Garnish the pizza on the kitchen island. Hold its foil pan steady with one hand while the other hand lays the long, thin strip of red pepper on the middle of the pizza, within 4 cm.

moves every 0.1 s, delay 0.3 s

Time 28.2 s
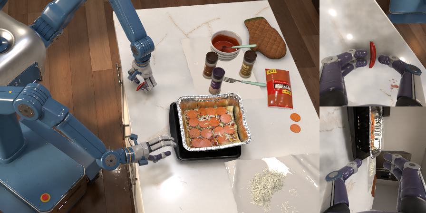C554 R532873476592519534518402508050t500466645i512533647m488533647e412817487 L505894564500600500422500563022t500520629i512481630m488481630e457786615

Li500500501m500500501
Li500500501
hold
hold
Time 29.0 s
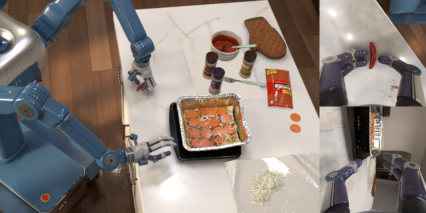C554 R532873476592519534518402508050t500466645i512533647m488533647e412817487 L505894564500600500422500563022t500520629i512481631m488481631e457786615

Lt500497500i500505500m500505500
L498500504t500497500i500505500m500505500
Li500505500m500505500
Lt500502500i500502500m500502500
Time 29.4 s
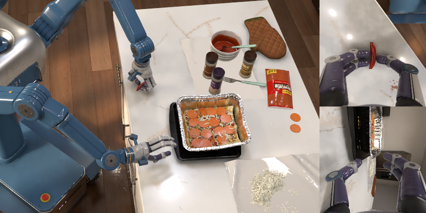C554 R532873476592519534518402508050t500466645i512533647m488533647e412817487 L505894564500600500422500563013t500516629i512485630m488485630e457786615

Lt500500499i500501499m500501499
Lt500498498i500501498m500501498
Li500501499m500501499
Lt500496499i500502500m500502500
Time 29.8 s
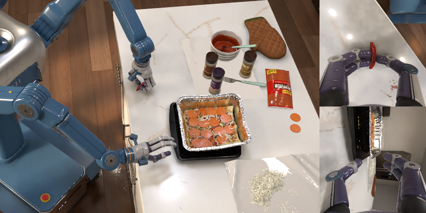C554 R532873476592519534518402508050t500466645i512533647m488533647e412817487 L505894564500600500422500563009t500515630i512489631m488489631e457786615

Lt500497499i500502500m500502500
hold
Li500503499
Lm500503499
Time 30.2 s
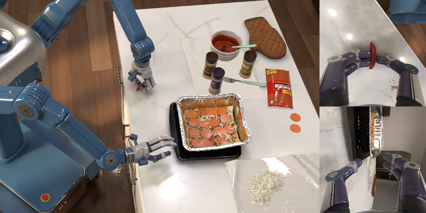C554 R532873476592519534518402508050t500466645i512533647m488533647e412817487 L505894564500600500422500563008t500514629i512489630m488489630e457786615

hold
hold
hold
hold
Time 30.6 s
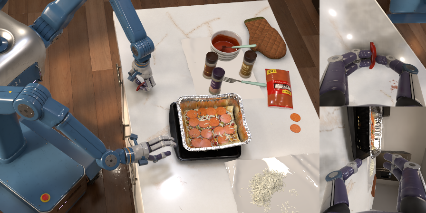C554 R532873476592519534518402508050t500466645i512533647m488533647e412817487 L505894564500600500422500563007t500514629i512489630m488489630e457786615

hold
hold
hold
hold
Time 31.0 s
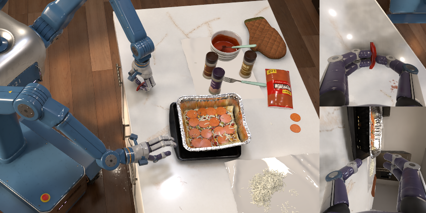C554 R532873476592519534518402508050t500466645i512533647m488533647e412817487 L505894564500600500422500563007t500514629i512489630m488489630e457786615

hold
hold
hold
hold
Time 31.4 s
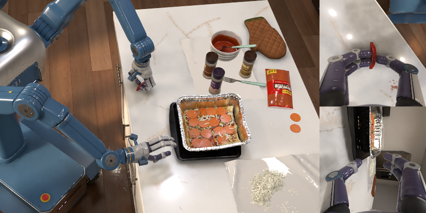C554 R532873476592519534518402508050t500466645i512533647m488533647e412817487 L505894564500600500422500563007t500514629i512489630m488489630e457786615

hold
hold
hold
hold
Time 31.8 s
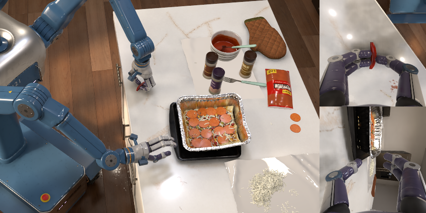C554 R532873476592519534518402508050t500466645i512533647m488533647e412817487 L505894564500600500422500563007t500514629i512489630m488489630e457786615

hold
hold
hold
hold
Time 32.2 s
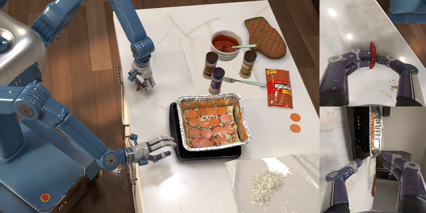C554 R532873476592519534518402508050t500466645i512533647m488533647e412817487 L505894564500600500422500563007t500514629i512489630m488489630e457786615

hold
hold
hold
hold
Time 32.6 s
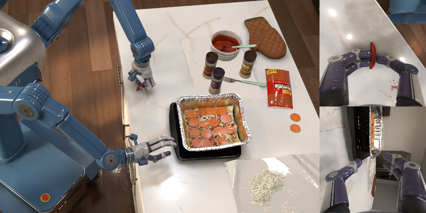C554 R532873476592519534518402508050t500466645i512533647m488533647e412817487 L505894564500600500422500563007t500514629i512489630m488489630e457786615

hold
hold
hold
hold
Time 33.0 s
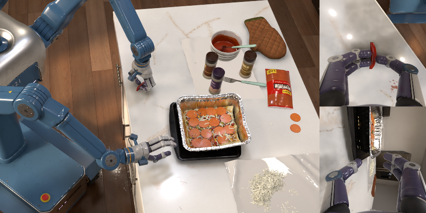C554 R532873476592519534518402508050t500466645i512533647m488533647e412817487 L505894564500600500422500563007t500514629i512489630m488489630e457786615

R504500508 L498497504
R511501513 L498494503
R514502517 L498489503
R515501517 L498485504
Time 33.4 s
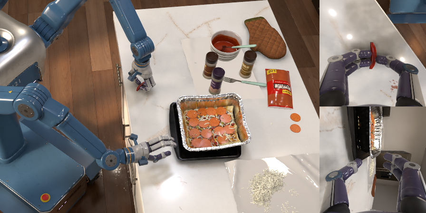C554 R532873476592519534518402508050t500466645i512533647m488533647e412817487 L505894564500600500422500563007t500514629i512489630m488489630e457786615

R512501517 L498484504
R509501516 L498484503
R506500515 L498486503
R503499512 L498488503
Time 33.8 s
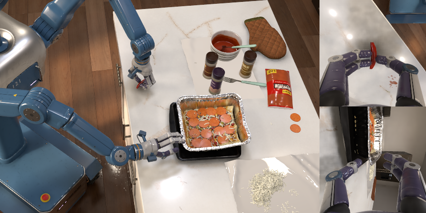C554 R541874481592519534518402508050t500466645i512533647m488533647e415824489 L505889564500600500422500563007t500514629i512490630m488490630e455785616

R497499508
L498497503
hold
hold
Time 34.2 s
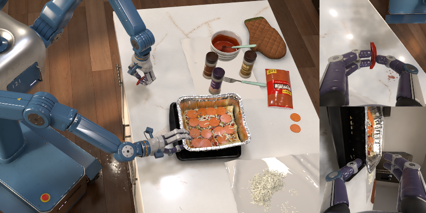C554 R546875485592519534518402508050t500466645i512533647m488533647e417831490 L505884564500600500422500563007t500514629i512490630m488490630e452783616

hold
hold
hold
R490498505
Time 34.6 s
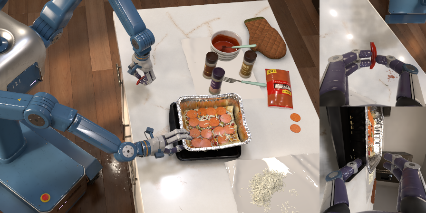C554 R546875485592519534518402508050t500466645i512533647m488533647e417832489 L505884564500600500422500563007t500514629i512490630m488490630e452783616

hold
hold
hold
hold
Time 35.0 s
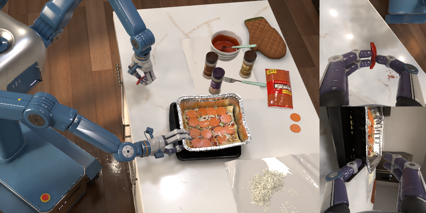C554 R546875485592519534518402508050t500466645i512533647m488533647e417832489 L505884564500600500422500563007t500514629i512490630m488490630e452783616

hold
hold
hold
hold
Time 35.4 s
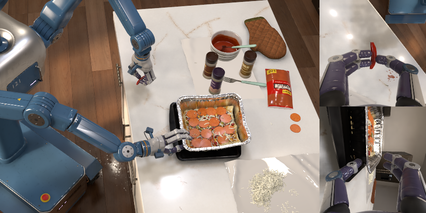C554 R546875485592519534518402508050t500466645i512533647m488533647e417832490 L505884564500600500422500563007t500514629i512490630m488490630e452783616

hold
hold
hold
hold
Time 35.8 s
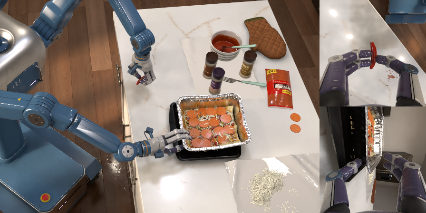C554 R546875485592519534518402508050t500466645i512533647m488533647e417832490 L505884564500600500422500563007t500514629i512490630m488490630e452783616

hold
hold
hold
hold
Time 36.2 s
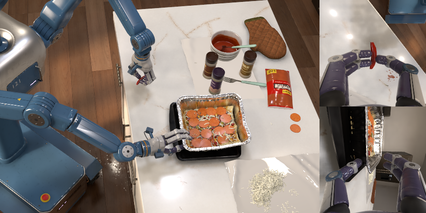C554 R546875485592519534518402508050t500466645i512533647m488533647e417832490 L505884564500600500422500563007t500514629i512490630m488490630e452783616

hold
hold
R491499505t500504500i500495500m500495500 L497497504500497500500
R491500505 L498493504499494501500
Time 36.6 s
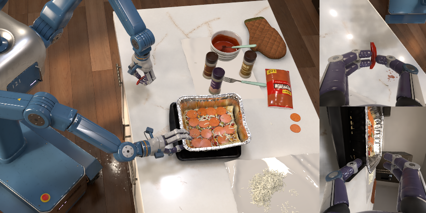C554 R546875485592519534518402508050t500466645i512533647m488533647e417832490 L505884564500600500422500563007t500514629i512490630m488490630e452783616

R490501506t500504500i500495500m500495500 L502489501497490502500
R490501506t500504500i500495500m500495500 L507486496495486502500
R491501506t500504500i500495500m500495500 L516483490491483500500
R491502505501499501500t500504500i500495500m500495500 L526481484488480498500
